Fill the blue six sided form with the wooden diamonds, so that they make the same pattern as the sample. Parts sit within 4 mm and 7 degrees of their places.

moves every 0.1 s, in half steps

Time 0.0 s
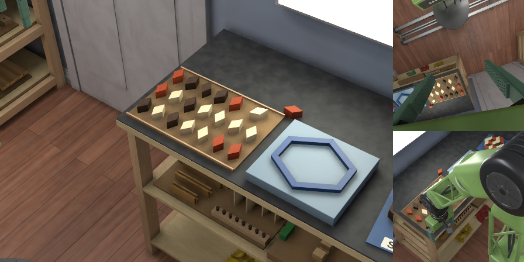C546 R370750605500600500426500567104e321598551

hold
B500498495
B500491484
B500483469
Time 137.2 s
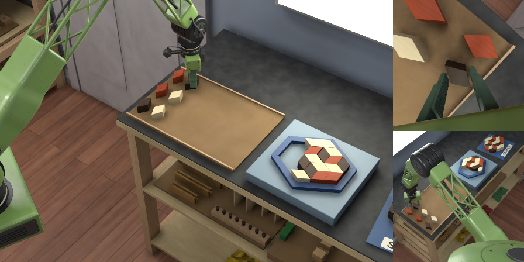C546 R484871672500600500481500598036e441711624

hold
hold
hold
R500494500
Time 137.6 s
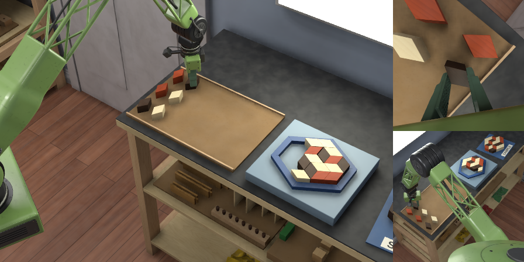C546 R484871672500600500481500598031e441711624

R500470500500500500490
R502444496
R519432478500496500500
R541436458500490500500
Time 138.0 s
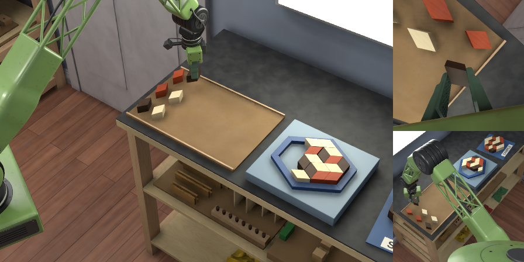C546 R487859669500600500479500598031e439704619

R556448442499484502500
R566462433500482500500
R572482425500482500500
R574494422500482500500
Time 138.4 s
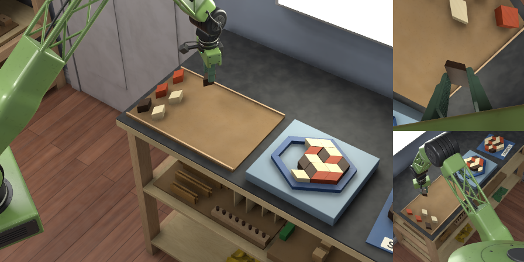C546 R501852653500600501466499594031e445699607

R577500421498480499500
R577500421498480499500
R577500421500482500500
R575500420500482500500
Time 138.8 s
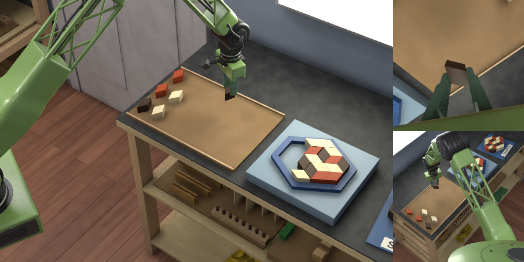C546 R518852636499600500452499588031e456700595

R575500420498480499500
R576502423498480499500
R576502423500482500500
R577500421501482498500
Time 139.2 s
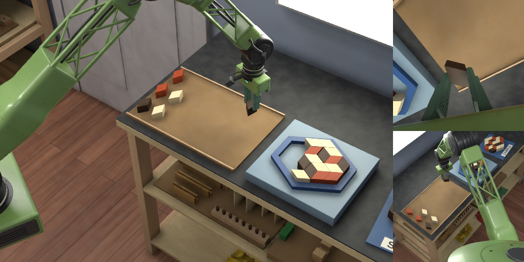C546 R535852618499600500440499580031e466702583

R575498420501482498500
R574500422500482500500
R576502423498480499500
R576500423498480499500
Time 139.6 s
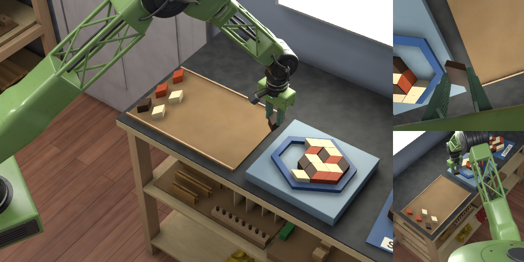C546 R551852600500600500429500570031e475706571

R573500424500482500500
R569502426500484500500
R557506440500486500500
R542508457501490498500
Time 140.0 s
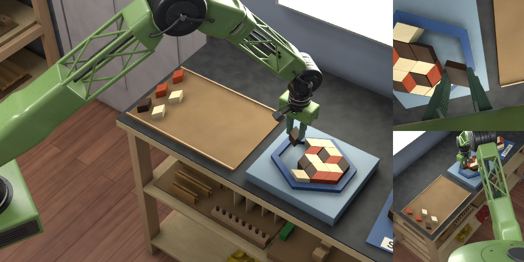C546 R565853586499600500421499561031e483712561

R521504477
R506502494
R500502500498500499500
R500500500
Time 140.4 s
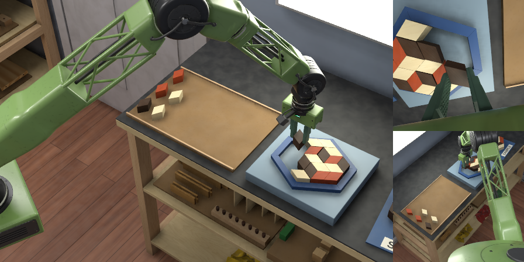C546 R566853584500600500420500560031e484713559

hold
hold
hold
R500520500
R499538502498502499500
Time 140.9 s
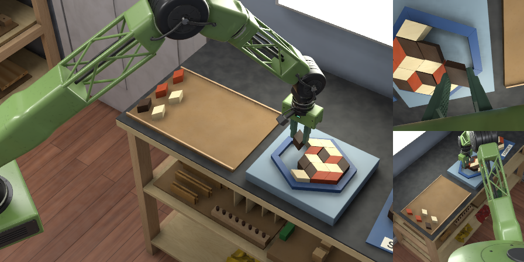C546 R566855584500600500420500560031e485714559

R499540502
R500526500
R500518500
R501516503
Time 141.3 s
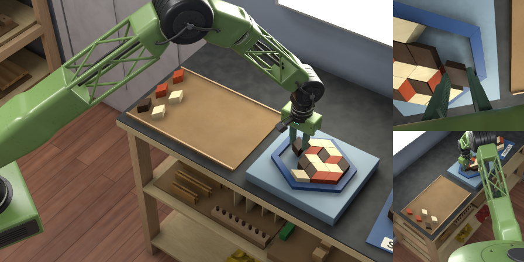C546 R566862584500600499421501561031e487718560

R499510502
R500506500500500500510
R500504500500500500508
R500502500
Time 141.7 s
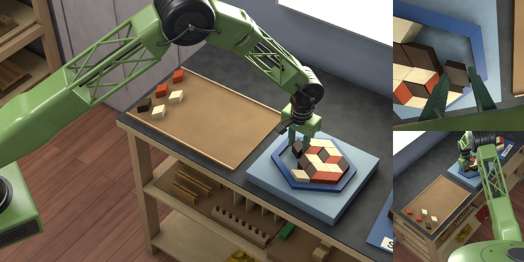C546 R566863584500600499421501561039e487719561

hold
R499498497499500497500
R493492487491500486500
R489482478483500477500
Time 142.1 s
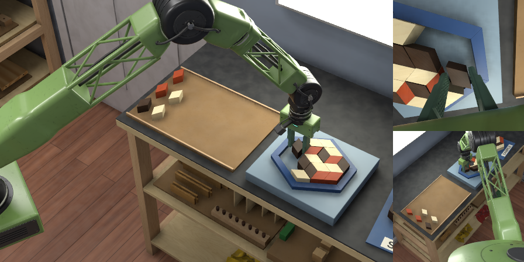C546 R566863583505600496421506561039e486717561

R492486485483498477500
R506496494487498482500
R522502501491500491500
R534500505
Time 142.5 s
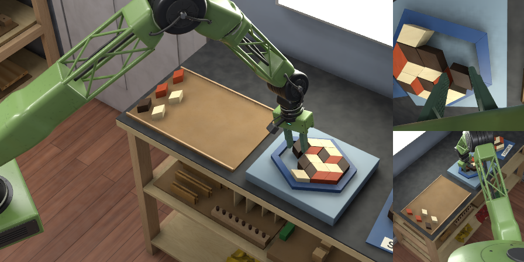C546 R567861581518598487422522559039e483713564

R531502505
R519500503
hold
R502500501
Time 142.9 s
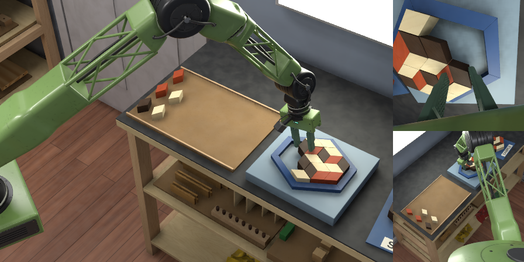C546 R571861582517597486422522559039e484716565

hold
hold
R496482503
R492468507
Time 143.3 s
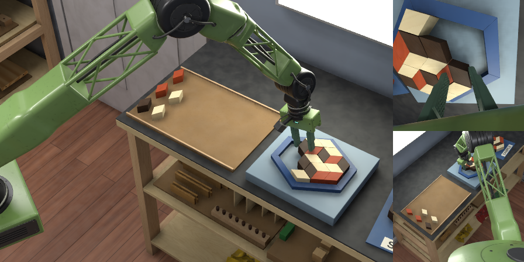C546 R571861582518597486422522559039e484715565

R471470521502498501500
R449488536502494505506
R428496550502492508500
R414498558506492510500
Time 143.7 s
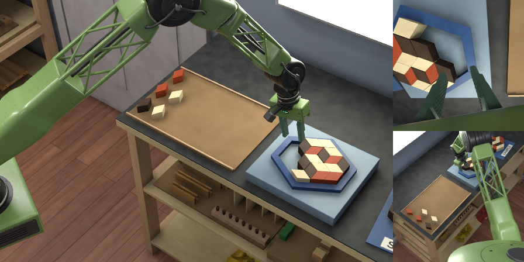C546 R561856589515598488420519556045e478709569

R407500563506492510500
R407502563506490510500
R406500565506490510500
R406500565506492510500
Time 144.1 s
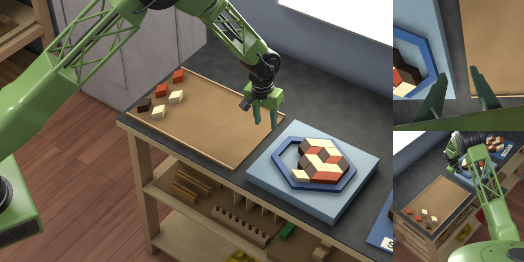C546 R540856604509599494415511551045e469703577

R406500565505492512500
R407500563506490510500
R407500563506490510500
R406500565506490510500
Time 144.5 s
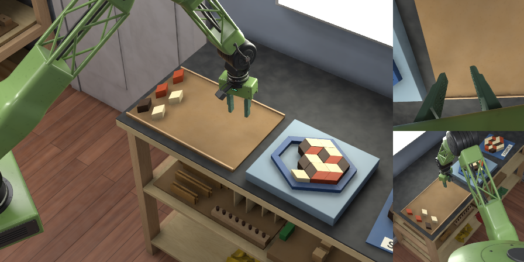C546 R520856618503600498411503545045e461698585

R408500564503490506500
R409500562503490504500
R409500562502490501500
R409500562500492500500
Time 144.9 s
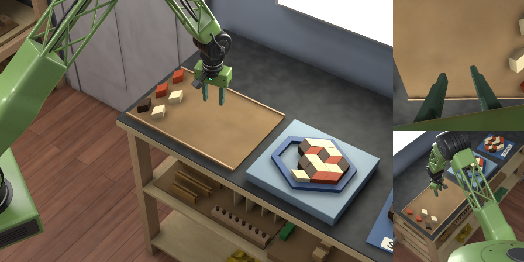C546 R500856632500600500408500538045e450695596

R409500562500492500500
R411502563502490501500
R414512558501490503500
R420524555499492502500
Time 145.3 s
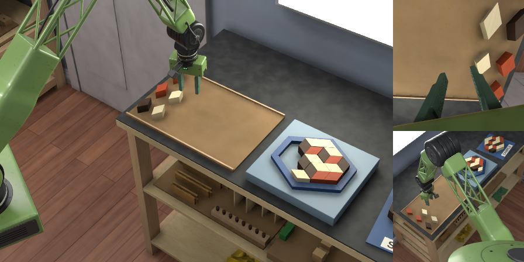C546 R480857646500600500405500532045e439693607

R435530544500494500500
R452524531500494500500
R476514514
R494506506
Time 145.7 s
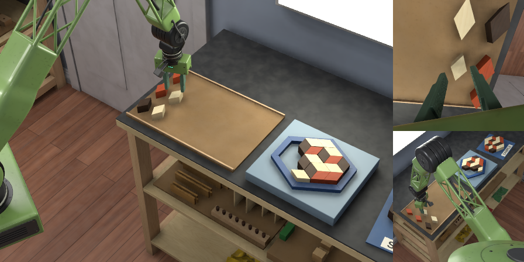C546 R470862653500600500404500528045e434696615

hold
R500500500
R500502500
R500514500
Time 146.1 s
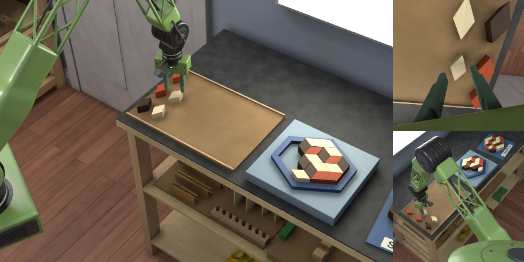C546 R470862654500600500404500528045e434696615

R500528500
R500534500
R500528500
R501522498
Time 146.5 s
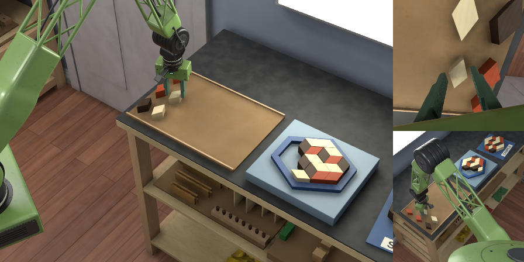C546 R470869654500600500404500528045e437700617

R501516498
R500508500
hold
R500500500500502500479
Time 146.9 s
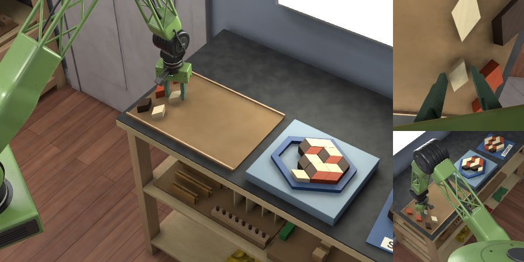C546 R470871653500600500404500528045e438702618

hold
hold
hold
hold
hold
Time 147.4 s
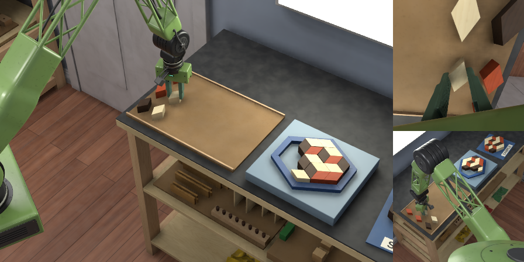C546 R470871653500600500404500529031e438702618

R502494501500500500490
R502470501
R504444497
R520432479500510500500
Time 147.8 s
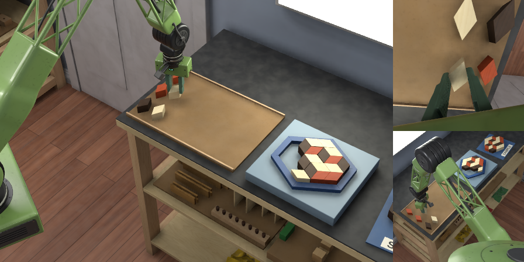C546 R471862653500600500405500530031e436697615

R542434461500520500500
R561448442500528500500
R570462433500534500500
R577482428500536500500
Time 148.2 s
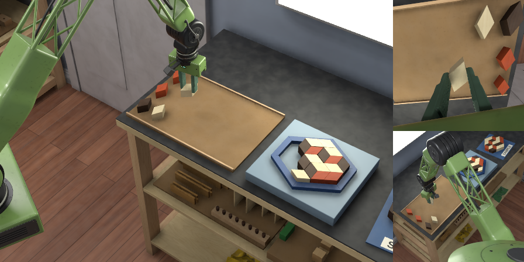C546 R485852640500600500414500551031e439690602

R581494426500536500500
R582500424500536500500
R582502424500536500500
R580500423498536499500
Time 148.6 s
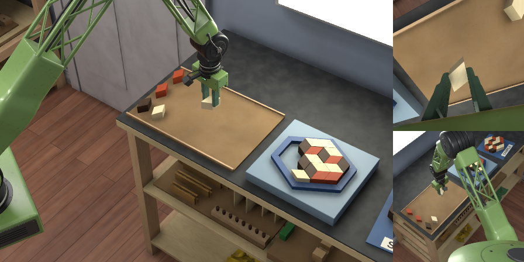C546 R502852623500600501431499573031e450690590

R580500423498536499500
R582500424500536500500
R582500424500536500500
R579502425498536499500
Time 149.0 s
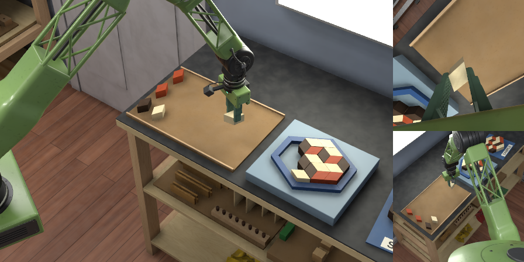C546 R520852605499600500454499589031e460693577

R581500426498536499500
R582500424501536498500
R580500423500536500500
R581500426500536500500
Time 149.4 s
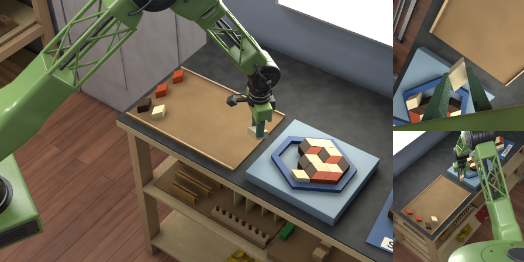C546 R538852588499600500480500598031e470697565

R581502426498536499500
R579500425499534497500
R575500429501532498500
R561506442500526500500
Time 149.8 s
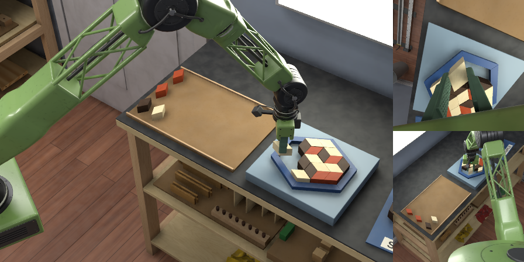C546 R554852572499600501506499600031e478703553

R545510458498518499500
R525506479498510499500
hold
hold
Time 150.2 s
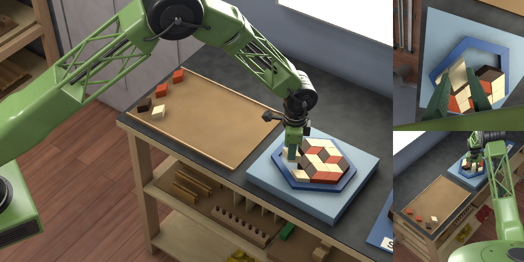C546 R559853568500600500512500599031e482706550

hold
R498516499502500501500
R497528501504500500500
R501528503504500500500
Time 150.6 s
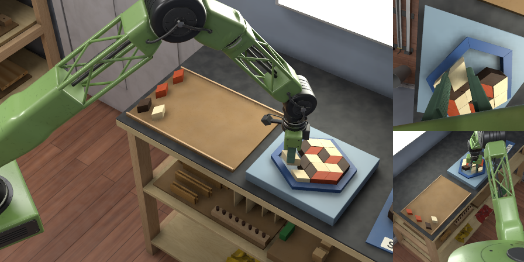C546 R559857568500600502512498599031e483708550

R504516502502500501500
R504516502
R502520501
R500518500
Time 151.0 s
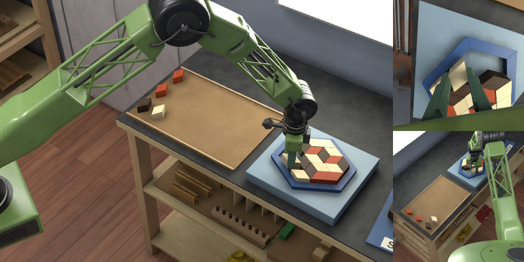C546 R559861569499600502512498599031e485711550

R500516500
R500512500
R500508500500500500510
R498504499500500500508
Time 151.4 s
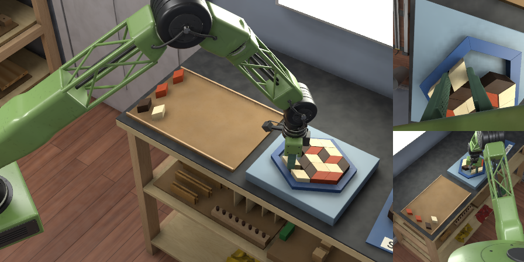C546 R559863569499600502512498599033e486713550

hold
R500500500
R498498499497500501500
R487490500484500500500
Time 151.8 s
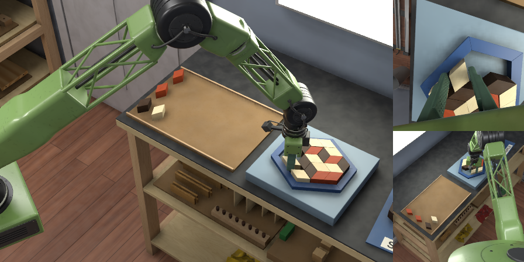C546 R559863568499600500512500599039e486713550

R477482501470500502500
R482486499467500503500
R499496490472500501500
R514502478484500500500
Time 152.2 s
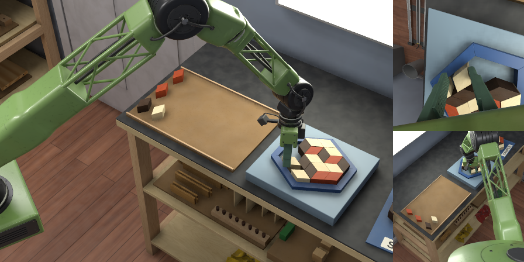C546 R556861567498598479512521597039e484712558

R523500474
R521500477
R512500486
hold
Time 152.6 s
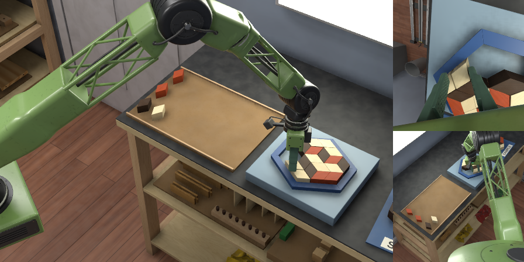C546 R560861563497598478512522597039e486714556

R501500498
hold
hold
R500484504
R499468511
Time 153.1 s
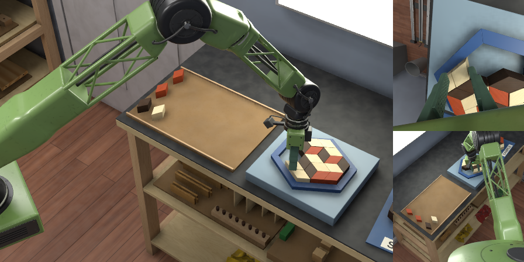C546 R560859564497597478512522597039e485714556

R480472525502498501500
R458488543506494501506
R437494562509492500500
R425496571509490500500
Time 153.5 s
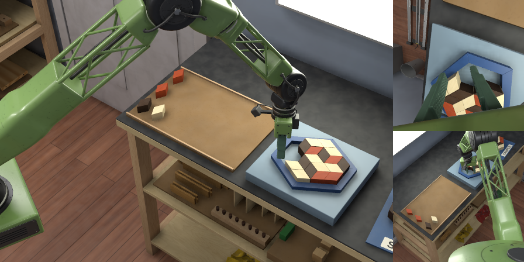C546 R550856574498598482507518598045e480707560

R421500578511488501500
R420502580512488502500
R420500577511488501500
R421500578511490501500
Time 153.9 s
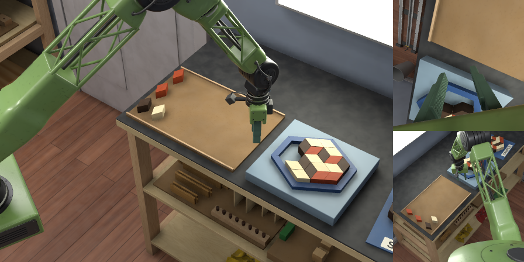C546 R532856592499599490498510599045e471701570

R420500580511490501500
R420500577512488499500
R420500577512488499500
R420498577511488501500
